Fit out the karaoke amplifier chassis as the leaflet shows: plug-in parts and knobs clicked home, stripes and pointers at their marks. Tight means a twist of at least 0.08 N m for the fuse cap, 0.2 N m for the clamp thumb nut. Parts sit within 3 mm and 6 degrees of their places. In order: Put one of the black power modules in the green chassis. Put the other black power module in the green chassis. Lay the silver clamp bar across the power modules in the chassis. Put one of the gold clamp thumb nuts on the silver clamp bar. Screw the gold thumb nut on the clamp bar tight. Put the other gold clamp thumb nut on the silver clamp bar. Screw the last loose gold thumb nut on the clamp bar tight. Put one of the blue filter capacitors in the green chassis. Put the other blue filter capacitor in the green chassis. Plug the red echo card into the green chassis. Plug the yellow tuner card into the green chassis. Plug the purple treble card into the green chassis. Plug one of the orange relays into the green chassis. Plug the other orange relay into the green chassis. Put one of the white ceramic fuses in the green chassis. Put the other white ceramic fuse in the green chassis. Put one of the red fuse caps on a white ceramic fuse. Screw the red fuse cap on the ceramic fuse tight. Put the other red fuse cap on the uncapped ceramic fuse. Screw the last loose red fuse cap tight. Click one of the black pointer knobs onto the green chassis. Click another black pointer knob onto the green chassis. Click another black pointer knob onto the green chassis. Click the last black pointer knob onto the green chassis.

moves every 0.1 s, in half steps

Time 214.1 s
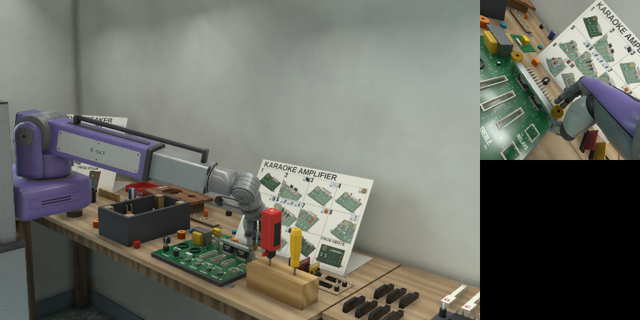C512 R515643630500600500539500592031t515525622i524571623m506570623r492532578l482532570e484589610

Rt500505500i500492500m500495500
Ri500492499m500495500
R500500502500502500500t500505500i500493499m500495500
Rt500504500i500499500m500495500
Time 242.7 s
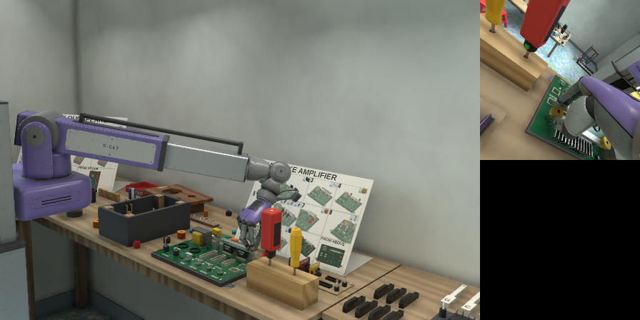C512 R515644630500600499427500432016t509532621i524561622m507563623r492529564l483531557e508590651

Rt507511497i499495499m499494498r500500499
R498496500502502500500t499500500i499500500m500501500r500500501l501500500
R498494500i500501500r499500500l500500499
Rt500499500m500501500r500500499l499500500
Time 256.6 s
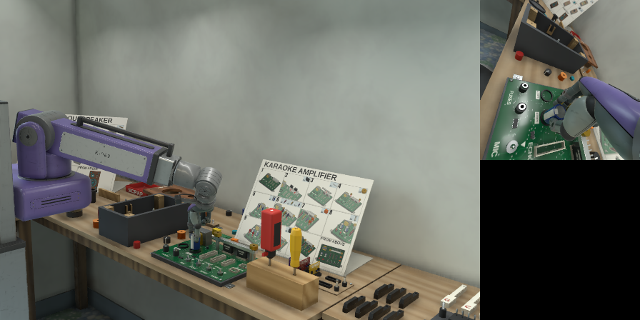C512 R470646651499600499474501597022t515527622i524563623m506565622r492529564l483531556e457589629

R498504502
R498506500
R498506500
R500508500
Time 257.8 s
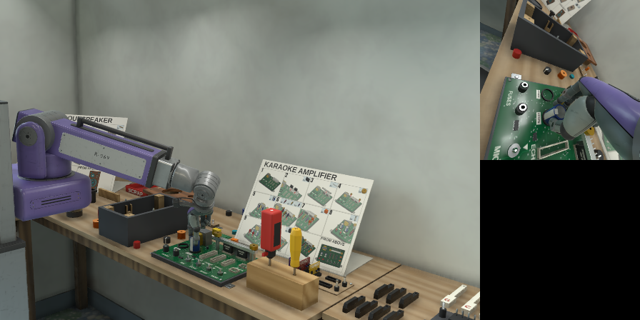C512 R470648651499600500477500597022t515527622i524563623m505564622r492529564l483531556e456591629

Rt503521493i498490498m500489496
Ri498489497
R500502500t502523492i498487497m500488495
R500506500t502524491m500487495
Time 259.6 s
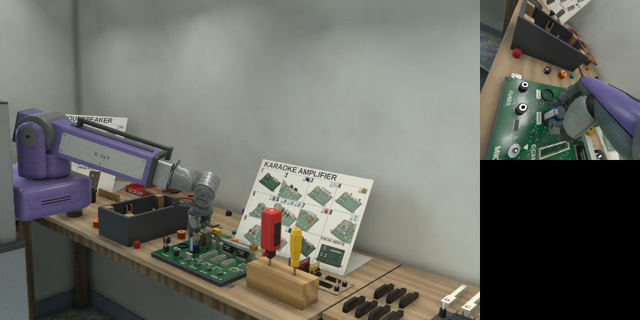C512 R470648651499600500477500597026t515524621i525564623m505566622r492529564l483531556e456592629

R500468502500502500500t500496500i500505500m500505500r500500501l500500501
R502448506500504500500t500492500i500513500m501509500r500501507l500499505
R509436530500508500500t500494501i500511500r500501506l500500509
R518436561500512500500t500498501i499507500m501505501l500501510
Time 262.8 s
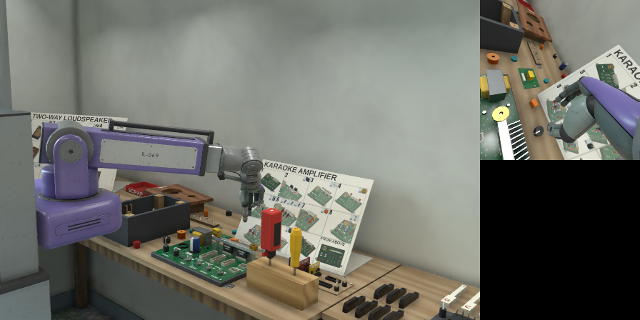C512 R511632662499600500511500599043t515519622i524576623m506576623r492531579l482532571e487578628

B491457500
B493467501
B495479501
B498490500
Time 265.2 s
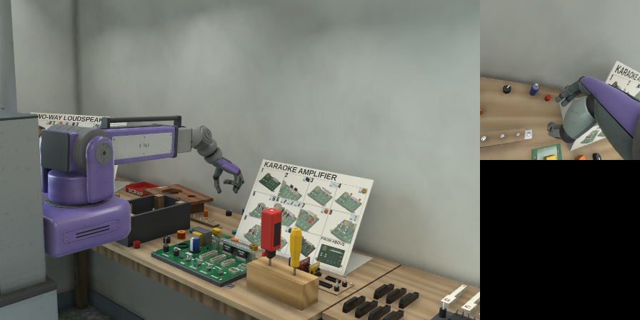C512 R495625719497599512597500522043t515519622i524576623m506576623r492531579l482532571e457574678

R561512590506552502500
R565518588506548500500
R563532580504546498500
R556544570504544498500
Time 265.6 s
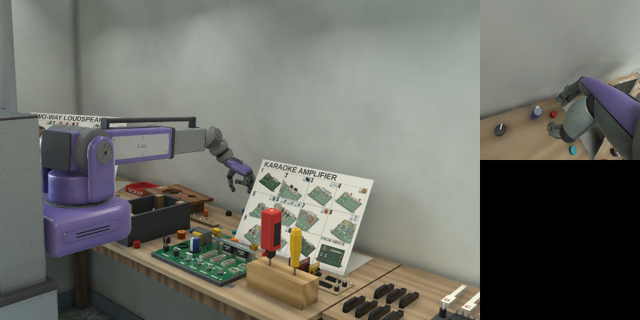C512 R507629735501599515600500492043t515519622i524576623m506576623r492531579l482532571e466578704

R536552543504532498500
R515550517504520498500
R502534500
R500516496
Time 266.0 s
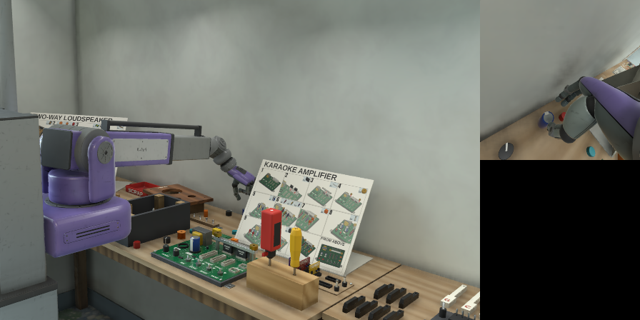C512 R511640741504598517597500476043t515519622i524576623m506576623r492531579l482532571e470587714

R500502496500500500500
R500500498
hold
R500498498
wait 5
R500496494
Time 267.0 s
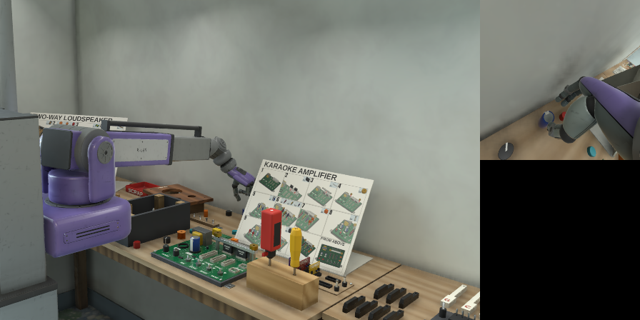C512 R511640741504599517597500476043t515519622i524576623m506576623r492531579l482532571e470587714

hold
hold
hold
R502512504486492503500
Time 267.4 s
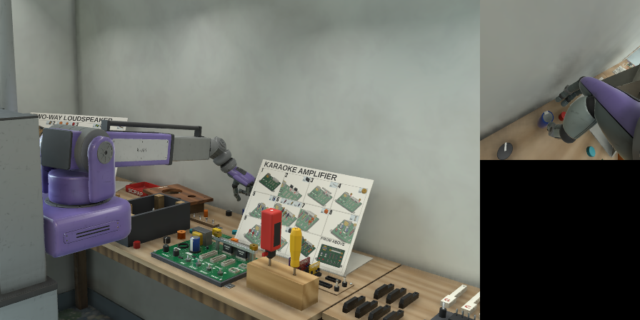C512 R511640741504598517597500476043t515519622i524576623m506576623r492531579l482532571e470587713

R504526508472484505500
R504532508472486505500
R502530504484492503500
R500532500494496502500
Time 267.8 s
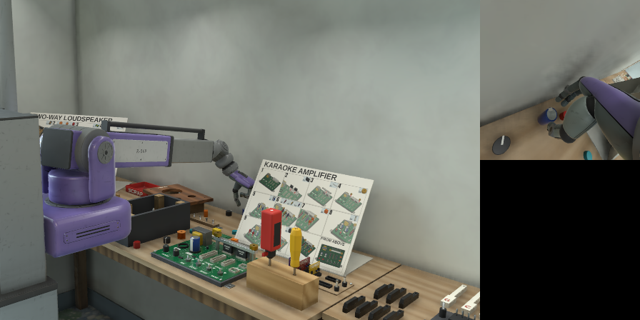C512 R512646742501600501599500484043t515519622i524576623m506576623r492531579l482532571e472591720

R500534498
R500528496
R500520496500500500500
hold
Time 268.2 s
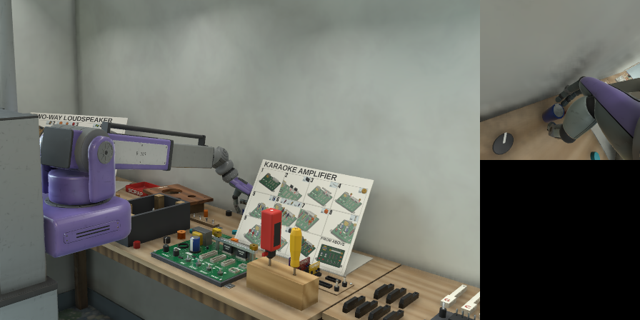C512 R512652742500600500599500485043t515519622i524576623m506576623r492531579l482532571e472597720

hold
hold
Rt500502500i500499500m500499500
Rt500506500i500496500m500495500
hold
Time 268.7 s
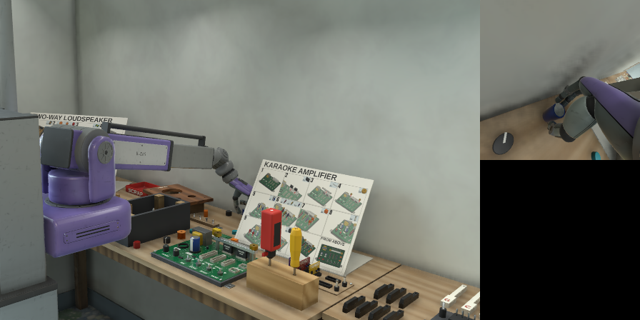C512 R512652742500600500599500485037t515522622i524574623m506573623r492531579l482532571e472597720

Rt500505500i500496500m500495500
Rt500505500i500496500m500495500
Rt500505500i500496500m500495500
Rt500505499i500496500m500495500
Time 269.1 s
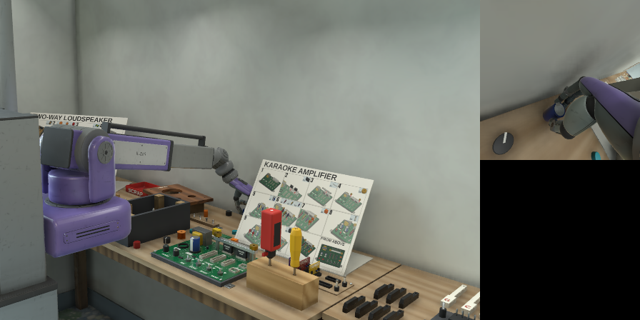C512 R512652742500600500599500485027t515527622i524570623m506568623r492531579l482532571e472597720

Rt500505499i500496500m500495500
Rt500501499i500501500m500499500
Rt501511497i499496499m500496498r500500498l501500499
Rt502521493i499491498m500491496r500499496l501499497
Rt503527489i498486497m499487494l502499496
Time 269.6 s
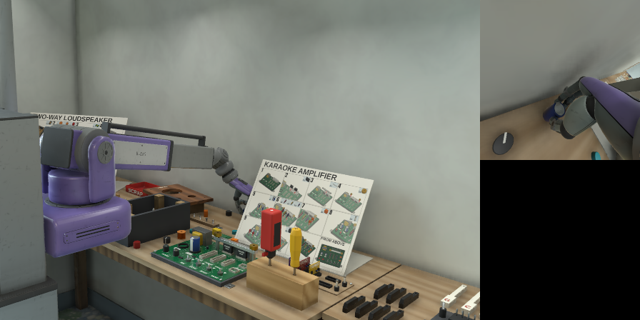C512 R512652742500600500599500485023t515529622i524569623m506566623r492531577l482532569e472597720

Rr500499496l502499496
R502494498i498485497m499486495r500499496l502499496
R500490498500498500500m500487495r500499496l501499496
R500476496500490500500i499485496r500499496l501499496
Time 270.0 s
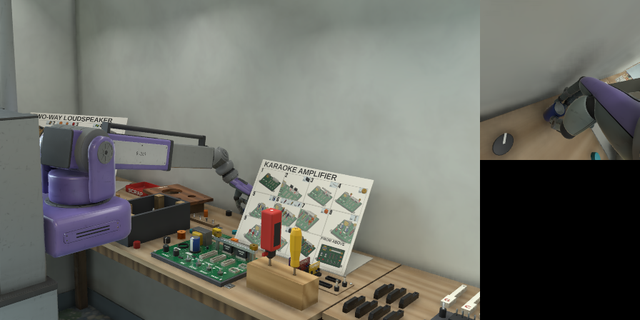C512 R512652742500600500599500485021t515531621i523568623m505565623r492530573l484530564e473596720

R498462494500478500500r500499496l501500497
R493448484500460500500r500499496l500500497
R483440471500444500500r500499496
R474440455502434500500
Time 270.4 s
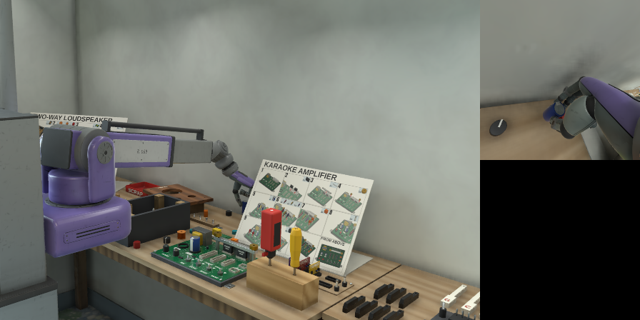C512 R511645741500600499600500505021t515530622i524568623m506565623r492529569l484530560e471588711

R468448445502432500500r500499496l500501498
R464460437502430500500
R462468433500428500500
R460476431500430500500
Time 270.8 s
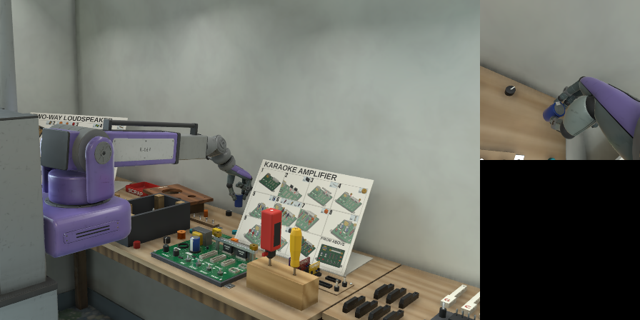C512 R503634728501600500583499556021t515530622i524568623m506565623r492528566l483531557e469581688

R458482430500430502500r500501498
R458488430502430502500
R459490428502430502500
R459492426500428502500
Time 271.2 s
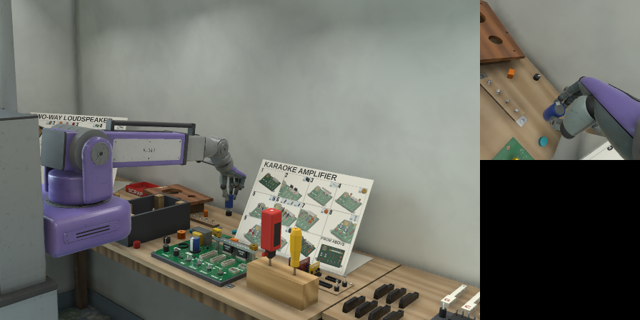C512 R495632715501600500547499588021t515530622i524568623m506565623r492528565l483531557e469579668

R459494428500428502500
R459498428500428502500
R457500428500428504500
R456500430498430504500
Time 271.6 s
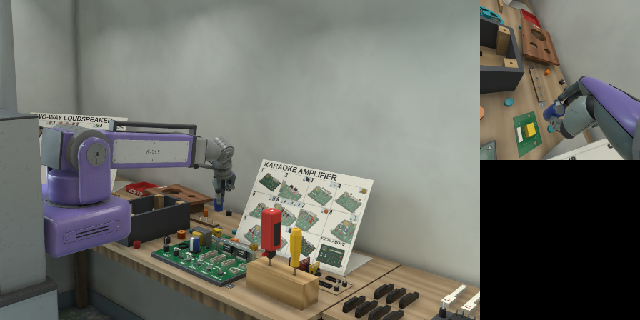C512 R486631701502600501499499600021t515530622i524568623m506565623r492528565l483531557e472578654

R456500430498428504500
R459500428498428502500
R459500428500428502500
R458500430498430504500
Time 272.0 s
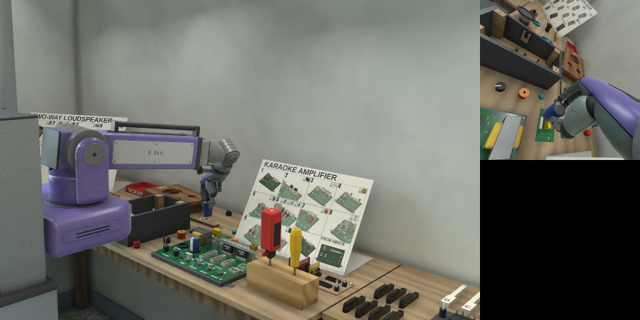C512 R477631687502600501452499588021t515530622i524568623m506565623r492528565l483531557e475578647

R460502433498428504500
R462504435498428502500
R462506433498428502500
R462512433496428502500
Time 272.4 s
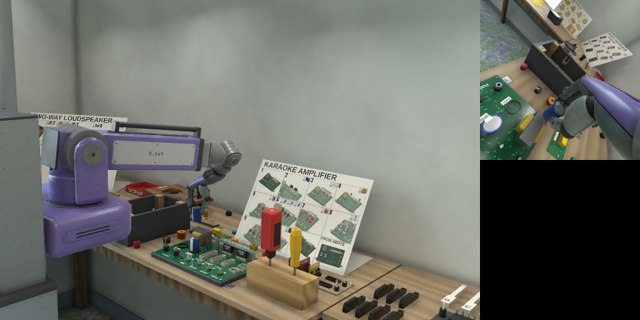C512 R469632674501600502416500554021t515530622i524568623m506565623r492528565l483531557e476578645

R462520435496428502500
R464532443496430502500
R470544451496436502500
R477550465496452502500
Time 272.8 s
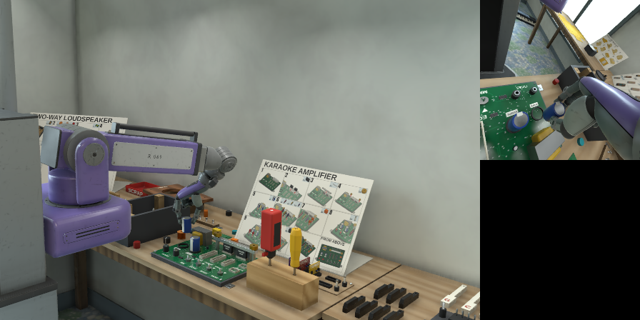C512 R462638663500600501400500509021t515530622i524568623m506565623r492528565l483531557e472583646

R485548477498472502500
R492532490
R498516496
R500504498498500500500
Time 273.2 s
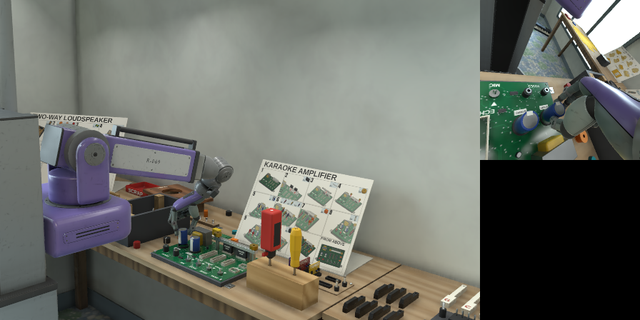C512 R460645660499600501400499497021t515530622i524568623m506565623r492528565l483531557e471589647

hold
R500500498
Rt503524490i497485496r499501498
hold
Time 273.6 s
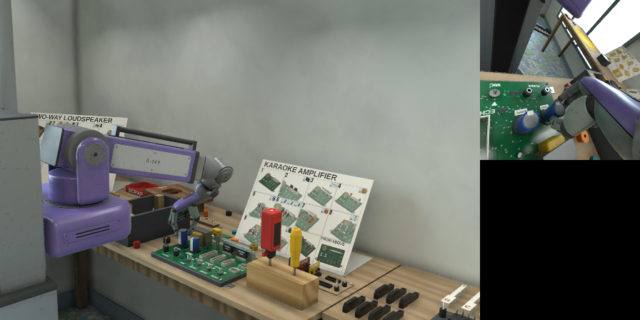C512 R460646660499600500400499497021t515530622i524568623m506565623r492528565l483531557e471589648

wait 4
R500500500
hold
hold
hold
R502498500500498500500
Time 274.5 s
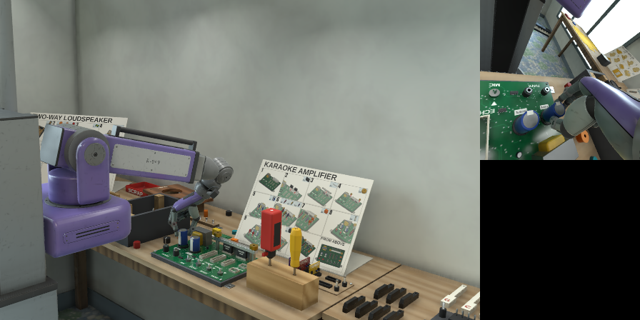C512 R460646660499600500400499497021t515530622i523568623m506565623r492529564l483531557e471589648

R502498504498496502500
R502500504498494502500t502524490
R500502504
R500504500
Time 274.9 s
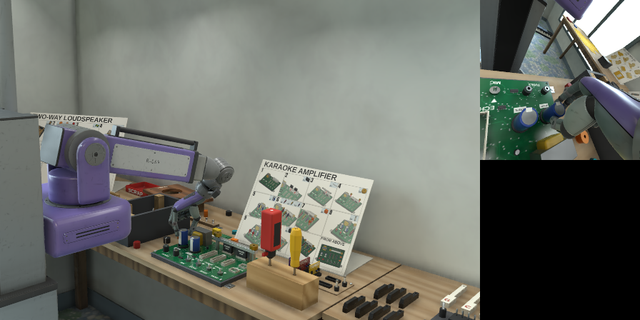C512 R460646661499600499400498494021t515530622i523568623m506565623r492529564l483531557e471590650

R500506498
R500506498
R500506500
R500504500
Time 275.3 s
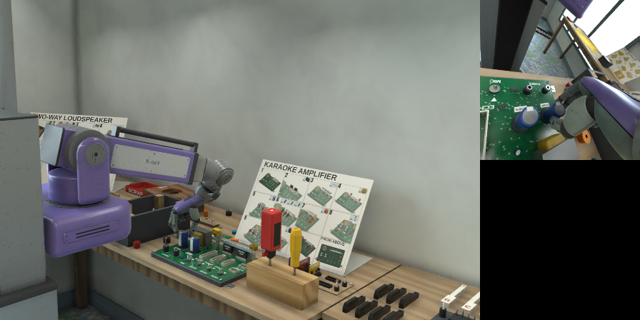C512 R460648661498600499400498494021t515530622i523568623m506565623r492529564l483531557e471591650

hold
R500500498
hold
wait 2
R502504498
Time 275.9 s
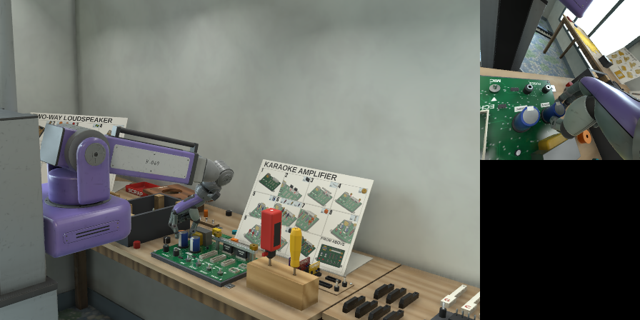C512 R460648661499600499400498494021t515530622i523568623m506565623r492529564l483531557e471592650

R502508498
R500512498t501523491i499485496m500487494
R500514500
R500518500
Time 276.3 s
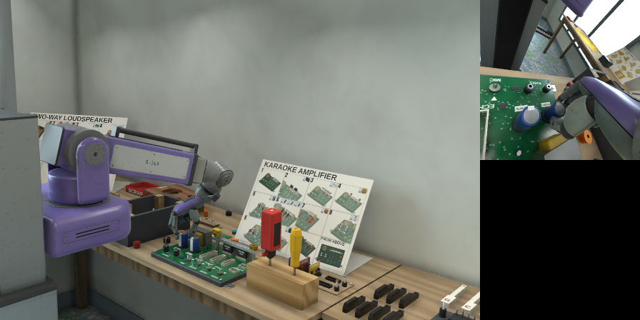C512 R460649661498600499400498494021t515530621i524567622m506564622r492529564l483531557e471592650

R502520500
Rt503526489i498487497
hold
hold
R502508498t501513496i499493499m500494498r500500499
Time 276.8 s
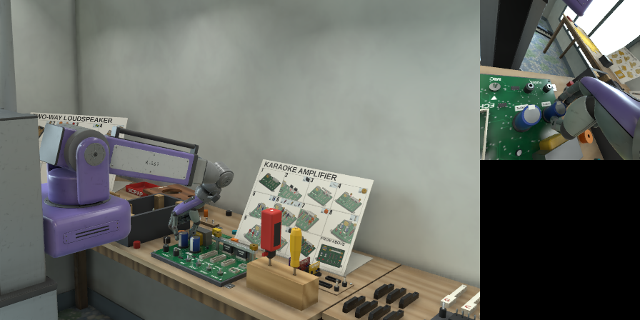C512 R460649661498600499400498494021t515530621i524568623m506564621r492529564l483531557e472593650

R500500498t500499500i500499500m500499500r500501500l500501500
R500496498i500499500m500500499r499500500l499500500
R502494498t500499500i500500499m500500499r499500500l500499500
R502494498m500501500r500499500l501500500
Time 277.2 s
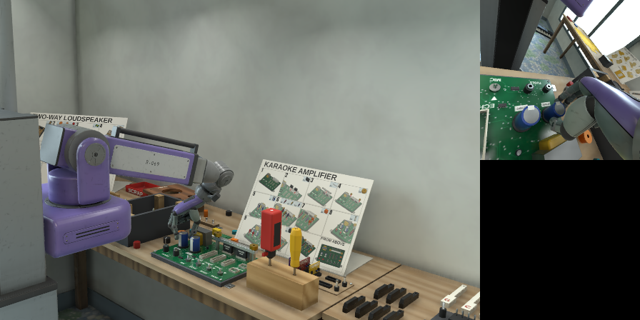C512 R460649661499600499400498494025t515528621i524570623m506567621r491529565l482531557e471592650

R500488498t500499500i500501500r501500500l501500500
R500472498t500495500i500504500m500504500l501500501
R502452500500502500500t500494500i500506500m500506500r500500504l500499505
R514432504500516500500i500505500m500506500r500499506l500501509
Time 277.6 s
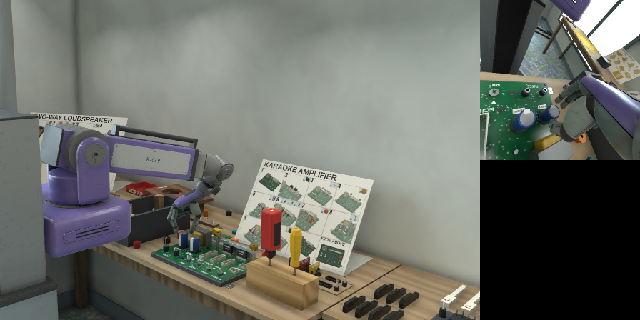C512 R461642661499600499400499495035t515523621i524574622m506571622r492529567l483530559e471588650

R528420509500528502500t500497501i500502501m500504501r499501509l500501507
R549426516500536502500i500499501l500501504
R567442524500538500500i500498500r499502505l500500505
R583460531500540500500r500502504l500501506
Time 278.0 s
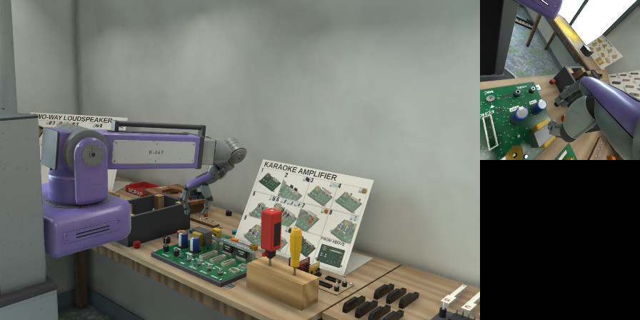C512 R471628665498600499402498520038t515521622i524574623m506574623r491530576l482531567e479577648

R591474533500540500500r500501502l500501502
R589484531500536500500r500501501l500501502
R579492529500532500500l500501502
R549496518502520498500
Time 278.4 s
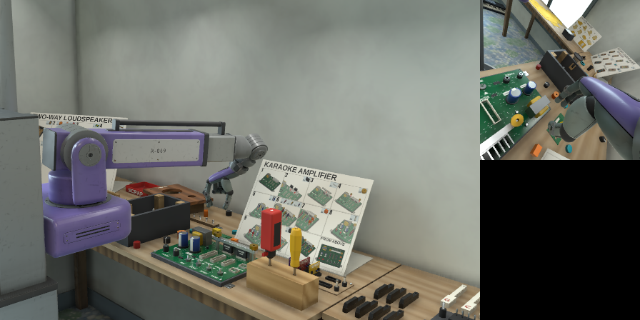C512 R488625672497600499410498543038t515521622i524574623m506574623r491532578l482532569e494574649

R520500507502510498500
Rl500500501
hold
R500498498
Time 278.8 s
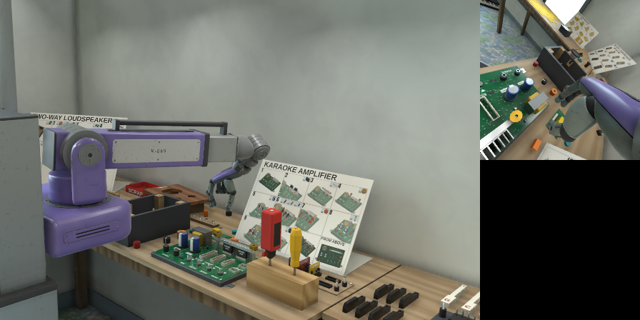C512 R489626672498600500411498545038t515521622i524574623m506574623r491532578l482532570e496574648

B499497500
B496488500
B491475500
B487462500
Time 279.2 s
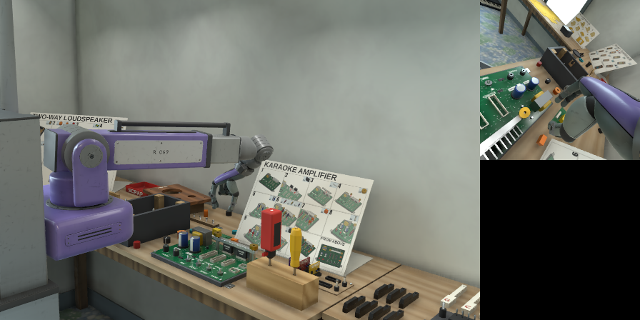C512 R492626666498600500410498545038t515521622i524574623m506574623r491532578l482532570e499574643

B484452500
B482446500
B480443500
B479441501
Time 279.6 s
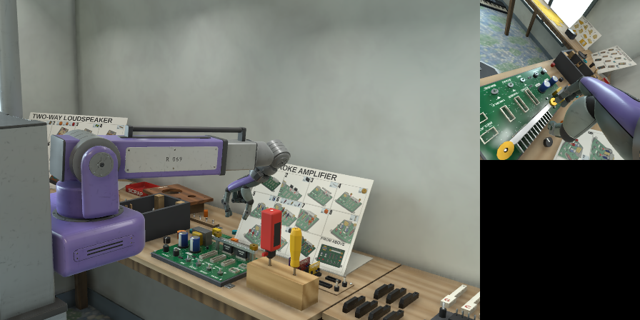C512 R502626647498600500411498545038t515521622i524574623m506574623r491532578l482532570e509574623

B481445501
B483450500
B486460500
B490471500
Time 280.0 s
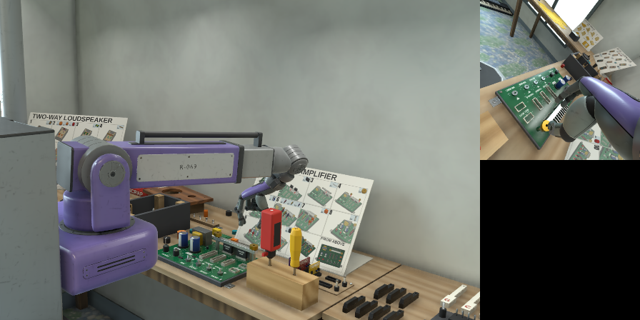C512 R513625625498600500410498544038t515521622i524574623m506574623r491532578l482532570e519574603

B495485500
hold
hold
hold
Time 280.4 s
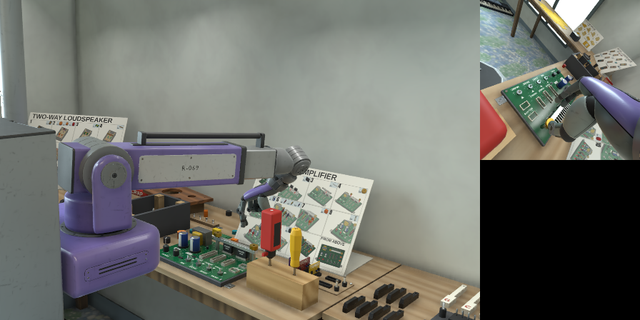C512 R514626624498600500410498544038t515521622i524574623m506574623r491532578l482532570e521574600

hold
R506496496500516500500t500503500i500499500m500498500
R514494497500534500500t500506500i500495500m500495500
R522494495500552500500i500492500m500492500
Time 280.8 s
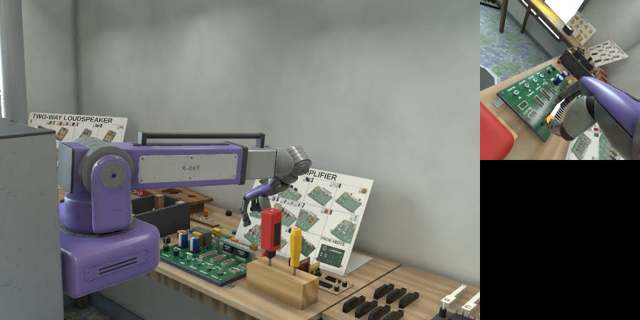C512 R516625623498600500418498557031t515525622i524571623m506571623r491532578l482532570e521573597

R526498495500562500500t500505500i500492500m500495500
R530500495500568498500t500505500m500495500
R534500497500570498500t500505500i500496500m500496500
R540498501502572498500t501503499i499499500m500498500
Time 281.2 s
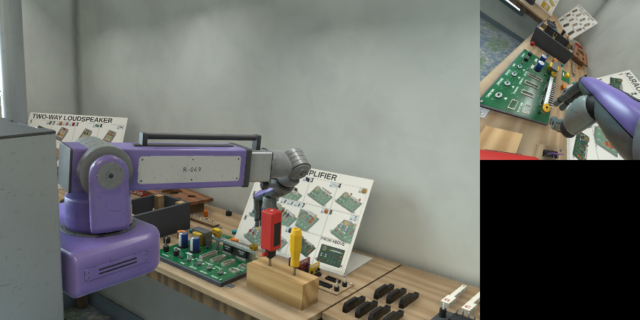C512 R522625623498600500453499588019t515531622i524564623m506564623r491532578l482532570e518573588

R546498504502572498500t501511496i499494499m500494498r500499497l501500498
R550500506500572498500t500502499i500499500m500499500r500500499l500500501
R554500508500572498500t501508498i500495499m500496499r500499497l501500499
R554500510500572498500t501512496i499494499m499494498r500499496l501499496
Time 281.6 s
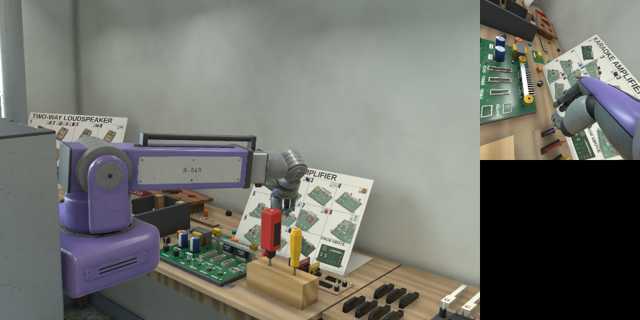C512 R532625624498600501501499600008t516538620i524560622m506561622r491531577l482532569e515573584

R550500508500572498500t500496502i500502501m500501501r500500501l500500501
R544502506500572498500
R540502505500572496500l500501502
R534502503500572496500l500501502
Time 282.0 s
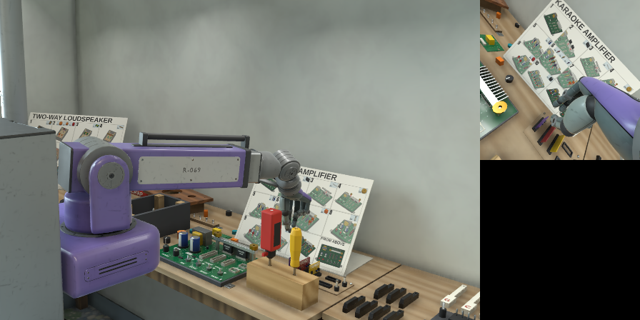C512 R541626626499600501549499587015t515533622i524563623m506562623r491531578l482532569e511573585

R530504501498572498500m500501500
R528504499498572498500
R526506499498572498500
R520506495500572498500
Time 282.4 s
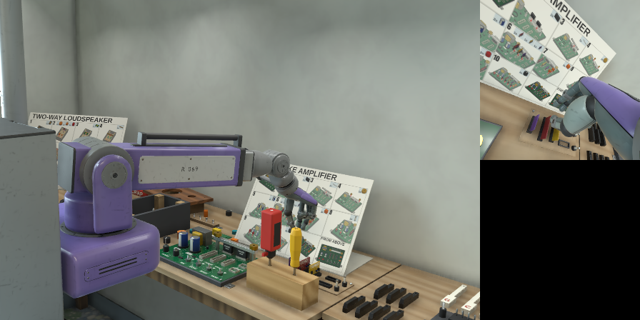C512 R546627626499600501581500558016t515532622i524563623m506563623r491531579l482532571e506574591

R516508493500572498500
R510508486498572498500
R509510482498572498500
R503514478498572500500
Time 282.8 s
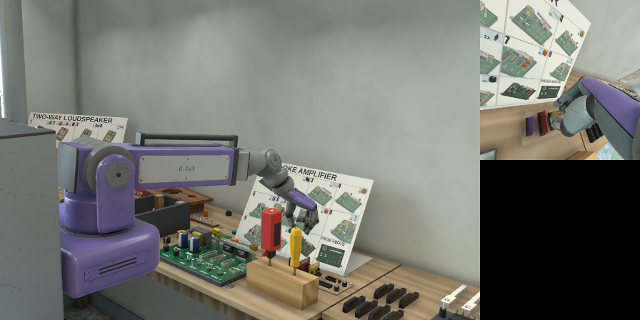C512 R549629623500600501600500506016t515532622i524563623m506563623r491531579l482532571e503576599

R501516476498572500500
R501518478498572500500
R503520482498572500500
R504524488496570500500
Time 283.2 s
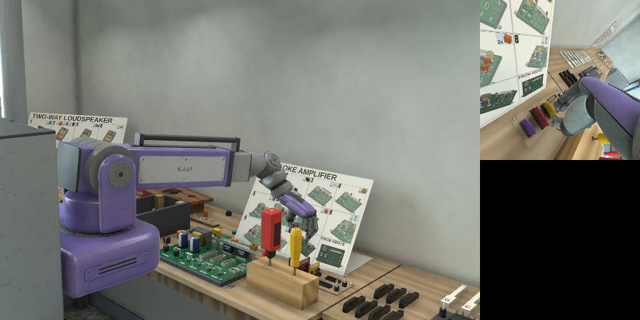C512 R549632619500600501593500464016t515532622i524563623m506563623r491531579l482532571e504579608

R506526492496566502500
R504530496498550502500
R502532498498530500500
R500524498498512500500
